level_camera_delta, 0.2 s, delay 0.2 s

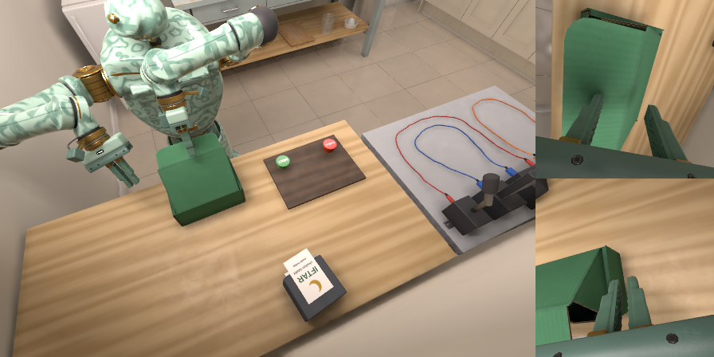R -389 570 361, 39 84 -38, -88 21 -42, 9. L -234 544 453, 15 91 -38, 34 -41 -85, 50. Base. Camera 752, -3 84 54, 100 3 0

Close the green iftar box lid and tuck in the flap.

R548521438551482488491 L498511507500500500501 B500500500
